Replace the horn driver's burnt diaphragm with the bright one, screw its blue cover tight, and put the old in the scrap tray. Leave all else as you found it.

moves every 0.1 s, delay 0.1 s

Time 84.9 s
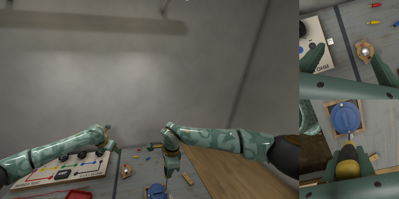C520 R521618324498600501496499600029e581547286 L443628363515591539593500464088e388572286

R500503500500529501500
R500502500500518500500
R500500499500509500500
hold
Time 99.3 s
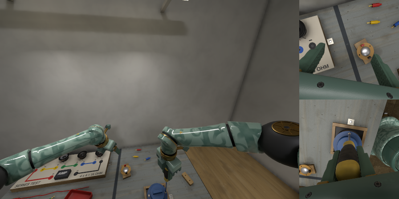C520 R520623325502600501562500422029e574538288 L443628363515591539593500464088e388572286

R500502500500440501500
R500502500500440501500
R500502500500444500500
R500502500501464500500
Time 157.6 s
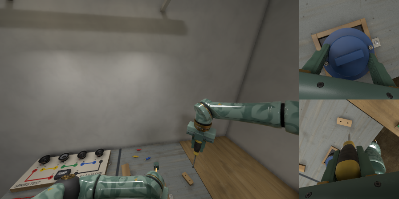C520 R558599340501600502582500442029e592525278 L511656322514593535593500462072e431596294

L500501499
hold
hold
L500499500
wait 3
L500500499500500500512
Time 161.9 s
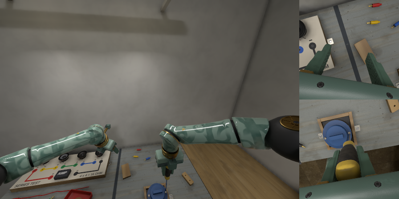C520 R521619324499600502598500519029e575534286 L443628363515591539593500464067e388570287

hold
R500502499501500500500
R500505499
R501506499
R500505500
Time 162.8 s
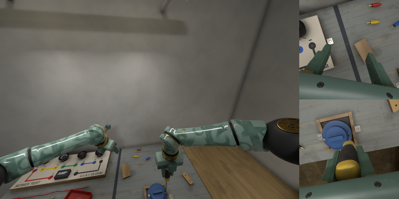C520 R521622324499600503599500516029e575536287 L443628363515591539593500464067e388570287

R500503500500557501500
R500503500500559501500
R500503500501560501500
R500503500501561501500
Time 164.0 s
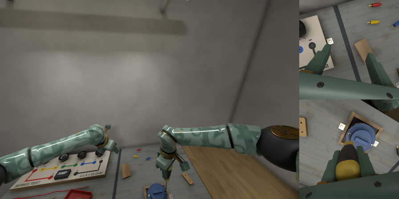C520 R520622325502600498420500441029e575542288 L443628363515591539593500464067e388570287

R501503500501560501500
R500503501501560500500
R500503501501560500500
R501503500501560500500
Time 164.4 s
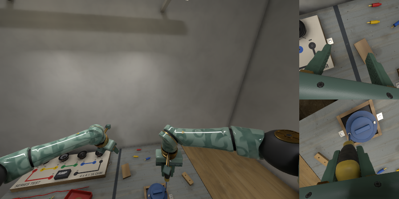C520 R520622325500600497403501525029e577545287 L443628363515591539593500464067e388570287

R501503500501559501500
R501503500501559501500
R501503500501560501500
R501503500501560500500
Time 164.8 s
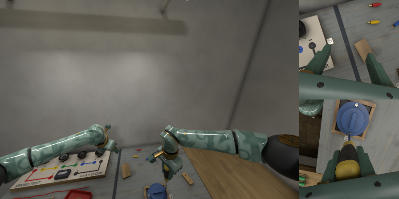C520 R520622325498600499459500591029e580548287 L443628363515591539593500464067e388570287

R501503500500559500500
R501503500500556501500
R501503500500536501500
R501503500500514500500
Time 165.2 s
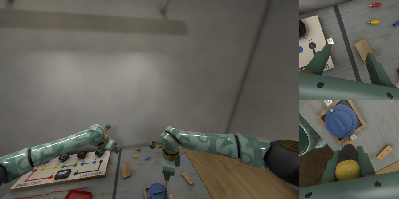C520 R521622324498600501539500592029e581551286 L443628363515591539593500464067e388570287

hold
hold
R501500499
R501498499500496500500
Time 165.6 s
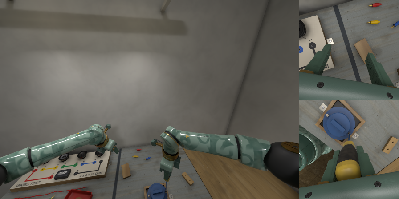C520 R521622325498600501543500590029e581551286 L443628363515591539593500464067e388570287

R501498500500475500500
R500498500500453499500
R500499500500443499500
R500499500501441499500
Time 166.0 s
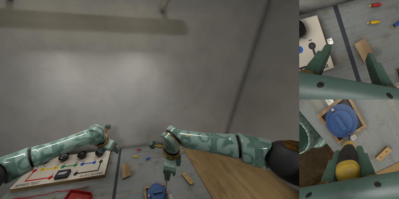C520 R521622324497600500498500600029e580549286 L443628363515591539593500464067e388570287

R500499500501441499500
R500499500501441499500
R500500500500441499500
R500500500500442499500
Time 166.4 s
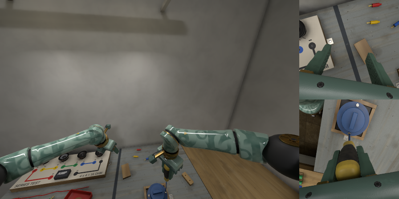C520 R520622324498600498428500569029e579546287 L443628363515591539593500464067e388570287

R500499500501441499500
R500499500501441499500
R500499500501441499500
R500500500500440499500
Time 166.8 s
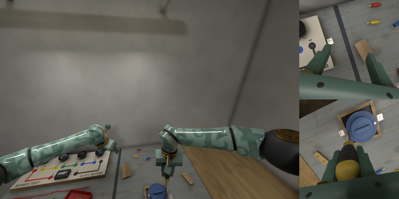C520 R520622324501600498403500478029e576542287 L443628363515591539593500464067e388570287

R500500500500440499500
R500499500500441499500
R500499500500441499500
R500500500500440500500
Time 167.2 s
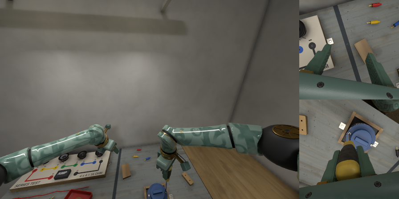C520 R520622324503600499456501410029e574539287 L443628363515591539593500464067e388570287

R500500499500441500500
R500500499500441500500
R500500500500441499500
R500499500500442499500
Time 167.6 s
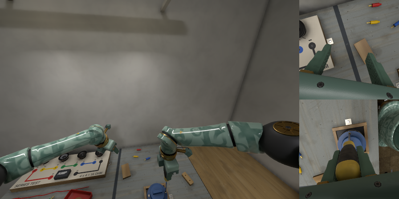C520 R520622324503600502533501406029e574537287 L443628363515591539593500464067e388570287

R500499500500441499500
R501499500500441499500
R501501500500441500500
R501502500500449500500
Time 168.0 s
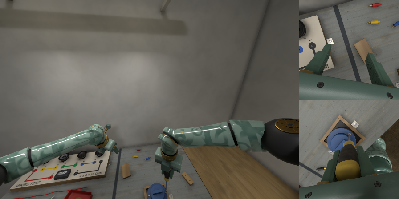C520 R521622324501600503597500476029e575535287 L443628363515591539593500464067e388570287

R500503500500491499500
R499503500500534500500
R500503500501555500500
R500503500501560501500
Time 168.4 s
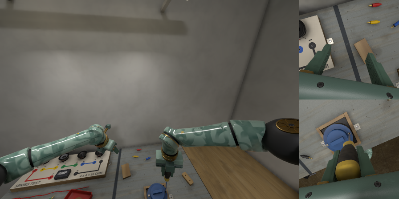C520 R521622324501600503598500483029e575536287 L443628363515591539593500464067e388570287

R500502500501561501500
R500502500501560501500
R500502500501560501500
R500502501501560501500
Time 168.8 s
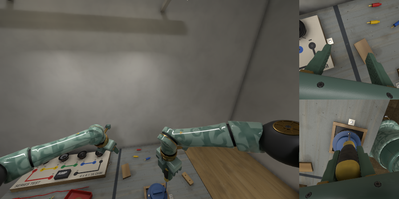C520 R520622324503600502549500413029e574537287 L443628363515591539593500464067e388570287

R500502501501561501500
R500502501501560501500
R500502501501560501500
R500502501501560501500
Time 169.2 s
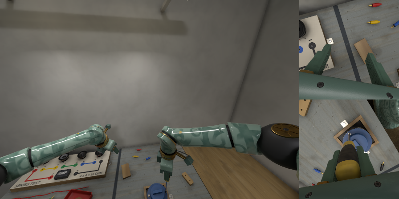C520 R520622324503600499463500407029e574540288 L443628363515591539593500464067e388570287

R500502500502561501500
R500502500502560501500
R501502501501560501500
R501502501501560501500
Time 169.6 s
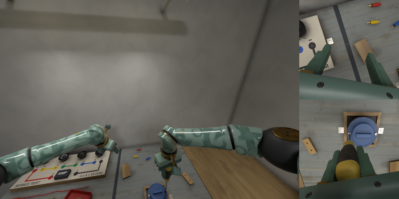C520 R520622324501600498404500471029e576542288 L443628363515591539593500464067e388570287

R501502501501561500500
R501502501501560500500
R501502500501560500500
R501502500501560500500
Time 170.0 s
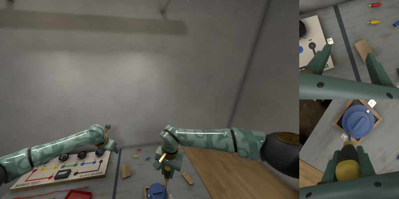C520 R521622325499600498417500556029e578545287 L443628363515591539593500464067e388570287

R501502500501560500500
R501503500501560500500
R501503500501560500500
R501503500501556500500
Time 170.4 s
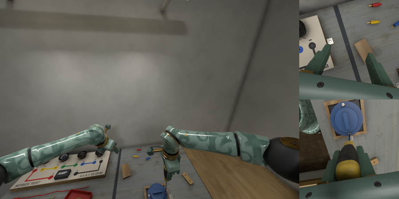C520 R521622324498600501502500600029e581550286 L443628363515591539593500464067e388570287

R501503500500536500500
R501502500500513500500
hold
hold
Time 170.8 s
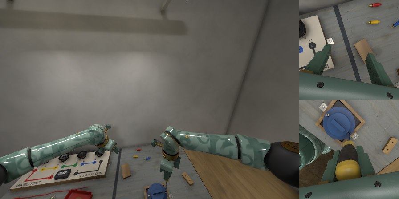C520 R521622324498600502542500591029e581551286 L443628363515591539593500464067e388570287

R501500500
R501498500500497500500
R501498500500476499500
R500498500500454499500
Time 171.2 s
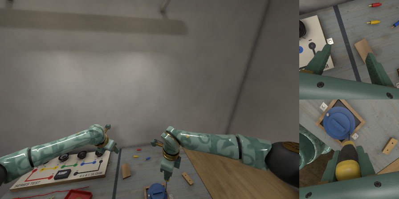C520 R521622324497600501528500596029e581551286 L443628363515591539593500464067e388570287

R500499500501444499500
R500499500501441499500
R500499500500441499500
R500499500500442499500
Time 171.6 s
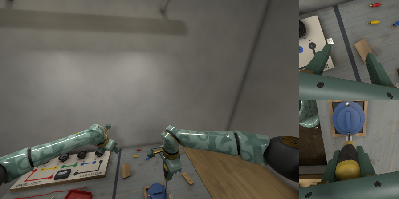C520 R521622324497600499455500589029e580548286 L443628363515591539593500464067e388570287

R500499500501441499500
R500499500501441499500
R500499500500441499500
R500500500500441499500
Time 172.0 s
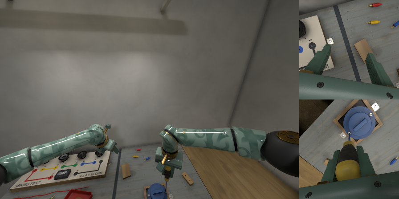C520 R520622325500600498400500510029e577543287 L443628363515591539593500464067e388570287

R500500500500441499500
R500499500501441499500
R500499500501441499500
R500500500500441499500
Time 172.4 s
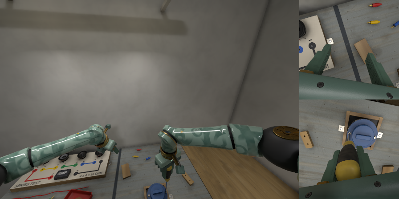C520 R520622324502600499422501437029e575541287 L443628363515591539593500464067e388570287

R500500499500441499500
R500500499500441500500
R500500500499441500500
R500500500500441499500
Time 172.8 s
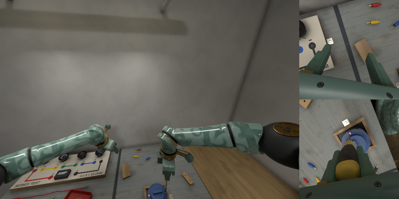C520 R520622324503600501510501401029e574538287 L443628363515591539593500464067e388570287

R500500499500441499500
R500499499500440499500
R500499500500441499500
R501499500499441499500
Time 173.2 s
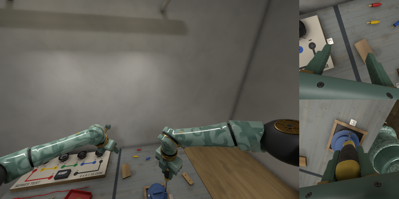C520 R520622324502600503584500446029e574536287 L443628363515591539593500464067e388570287

R501501500499442499500
R500502500500449500500
R500502499500490500500
R500503500501535500500
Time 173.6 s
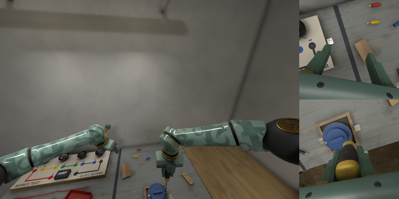C520 R521622324500600503600500501029e575536287 L443628363515591539593500464067e388570287

R500503500501555500500
R500502500500559500500
R500502500501560501500
R500502500501560501500
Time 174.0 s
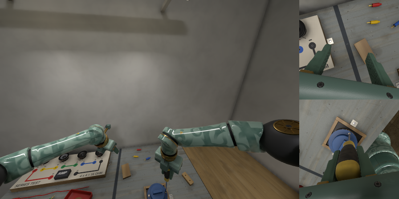C520 R520623324502600502567500426029e574537287 L443628363515591539593500464067e388570287

R500502500501560501500
R500502501501561501500
R500502501501560501500
R500502501501560501500
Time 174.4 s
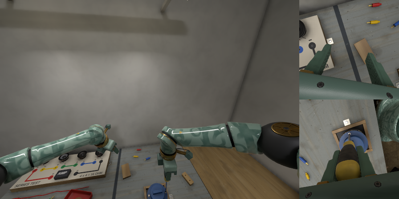C520 R520623324503600500496500400029e574538288 L443628363515591539593500464067e388570287

R500502500501561501500
R500502501501561501500
R500502501501560501500
R500502501501560501500
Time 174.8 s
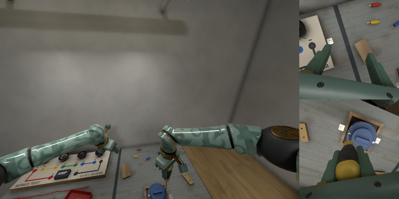C520 R520623325502600497419500441029e574541288 L443628363515591539593500464067e388570287

R500502500502560500500
R501502500501560500500
R501502501501560501500
R501502501501560501500
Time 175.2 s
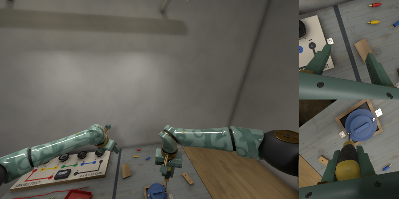C520 R521623325500600497403500526029e577544287 L443628363515591539593500464067e388570287

R501502500501559500500
R501502500501559500500
R501502500501561500500
R501502500501560500500
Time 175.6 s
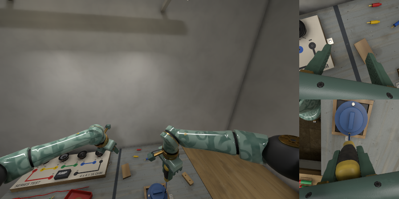C520 R521623324498600499469500595029e580548287 L443628363515591539593500464067e388570287

R501502500501560500500
R501502500500556500500
R501502500500536500500
R501502500500513500500
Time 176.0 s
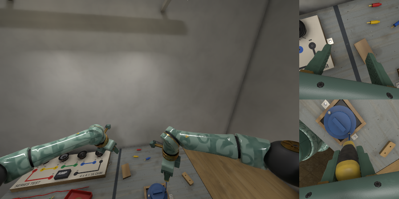C520 R521623324498600501539500592029e581551286 L443628363515591539593500464067e388570287

hold
hold
R500500499
R500498499500497500500
R501498500500476499500
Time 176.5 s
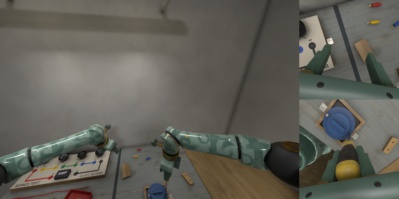C520 R521623324498600501543500590029e581551286 L443628363515591539593500464067e388570287

R501498500500453499500
R500499500500443499500
R500499500500441499500
R500499500500441499500
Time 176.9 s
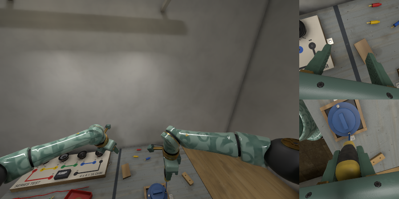C520 R521622324497600500487500599029e580548286 L443628363515591539593500464067e388570287

R500499500501440499500
R500500500501441499500
R500499500500441499500
R500499500500441499500
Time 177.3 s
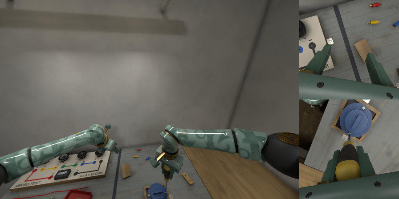C520 R521622325499600498409500542029e577544287 L443628363515591539593500464067e388570287

R500500500500441499500
R500500500500440499500
R500499500501442499500
R500499500501442499500
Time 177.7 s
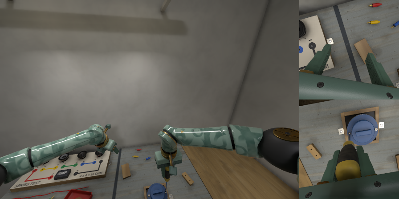C520 R520622325502600498410500456029e575541287 L443628363515591539593500464067e388570287

R500500500500440499500
R500500500500440499500
R500500499500442500500
R500500500500441500500
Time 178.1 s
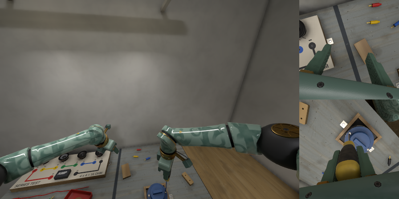C520 R520622324503600500467501406029e574539288 L443628363515591539593500464067e388570287

R500500500500440499500
R500500500500441499500
R500499500500442499500
R501499500500441499500
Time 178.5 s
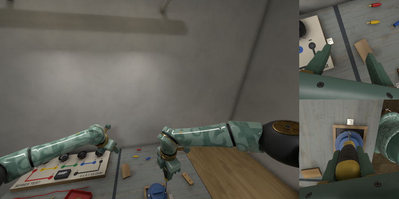C520 R520622324503600502552500415029e574537287 L443628363515591539593500464067e388570287

R501500500500441499500
R501501499499441499500
R500502499499449499500
R500502500500490500500
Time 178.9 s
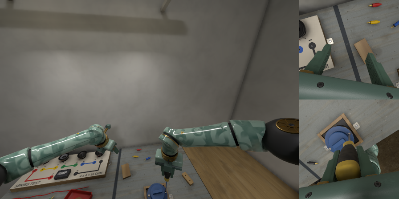C520 R521622324500600503600500497029e575535287 L443628363515591539593500464067e388570287

R500503500501534500500
R500502500501555500500
R500502500501559501500
R500502500501561501500
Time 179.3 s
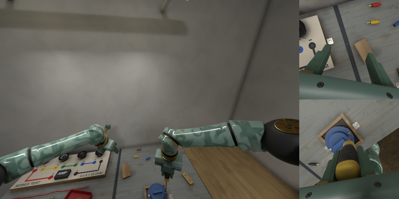C520 R520623324501600503592500462029e574536287 L443628363515591539593500464067e388570287

R500502501501560501500
R500502501501561501500
R500502501501561501500
R500502500501559501500
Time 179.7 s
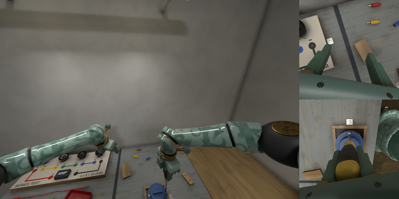C520 R520623324503600501517500402029e574538288 L443628363515591539593500464067e388570287

R500502500501560501500
R500502501501560501500
R500502501501561501500
R500502501501560501500
